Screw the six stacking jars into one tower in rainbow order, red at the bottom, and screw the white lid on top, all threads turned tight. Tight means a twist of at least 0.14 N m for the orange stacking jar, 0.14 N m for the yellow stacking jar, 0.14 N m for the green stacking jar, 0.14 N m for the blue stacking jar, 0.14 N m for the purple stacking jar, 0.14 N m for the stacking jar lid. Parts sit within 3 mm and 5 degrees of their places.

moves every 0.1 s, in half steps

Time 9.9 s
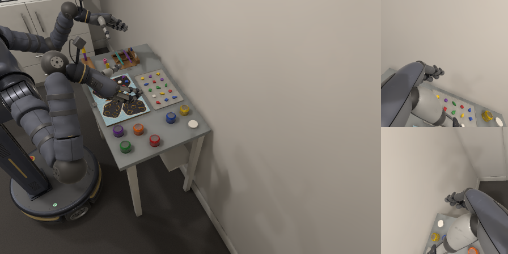C552 R464647409556541572565531431096t515488623i521606624m504606625r487607622l472604602e429678340 L429680527574547453447499415096t515512623i521394624m504394625r487393622l472396602e333723542

hold
B498500496
B493500485
B485500470
R496498492 L498496493 B478501455
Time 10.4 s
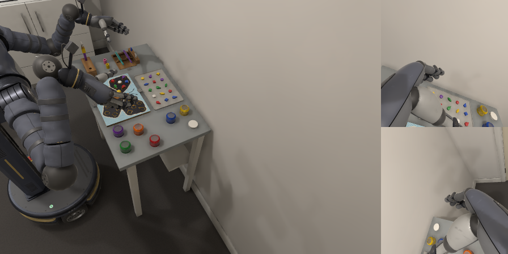C552 R460647399560542568561531427096t515488623i521606624m504606625r487607622l472604602e422678333 L431680519571547449442499419096t515512623i521394624m504394625r487393622l472396602e336723540

B472501443
R495498493 L498496493 B467502435
B464502430
L498500499 B463502427
B464502428
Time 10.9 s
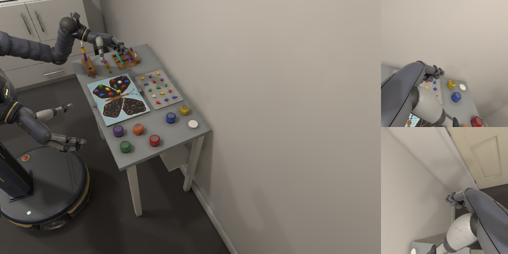C552 R435647359574541553543531416096t515488623i521606624m504606625r487607622l472604602e381678303 L434680482558547434425499434096t515512623i521394624m504394625r487393622l472396602e347723524

B466502431
L500500503 B469502438
B473502448
B480501461
B487501476
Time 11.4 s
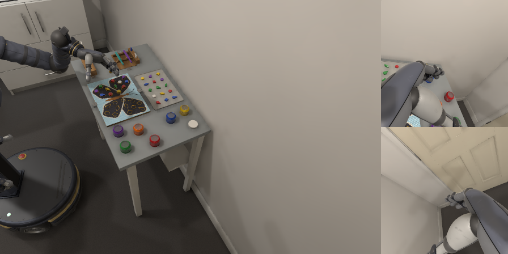C552 R401647326584541535523532408096t515488623i521606624m504606625r487607622l472604602e339679284 L429680446542547423412500452096t515512623i521394624m504394625r487393622l472396602e354723507

R506502505 L505502507 B495500490
R508502506 L504504508 B505500496
L503502505 B518500494
B531500488
B542500482
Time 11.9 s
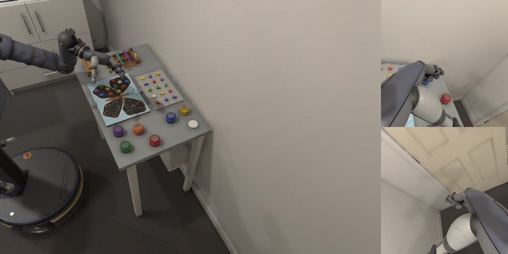C552 R405646325585541533521531407096t515488623i521606624m504606625r487607622l472604602e340678283 L435679445540547421411500454096t515512623i521394624m504394625r487393622l472396602e362723506

B551499477
L504502498 B558499474
R501500498 B562499474
B563499475
B561499475
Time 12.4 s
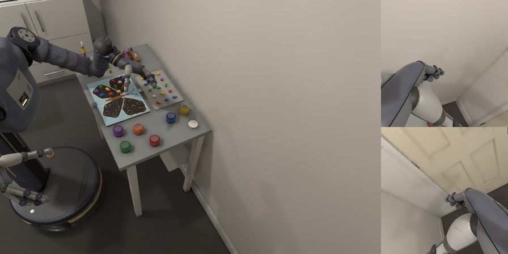C552 R428647319587541525513531406096t515488623i521606624m504606625r487607622l472604602e359678284 L469680436533547418407499463096t515512623i521394624m504394625r487393622l472396602e401723504

B556499478
B547499481
B537499485
B525500490
L493496502 B511500496
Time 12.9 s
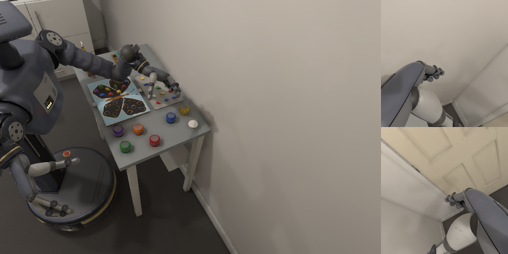C552 R446647313589542520506531405096t515488623i521606624m504606625r487607622l472604602e373678283 L494680427527548416405499469096t515512623i521394624m504394625r487393622l472396602e429723500

hold
hold
R496498502
hold
hold
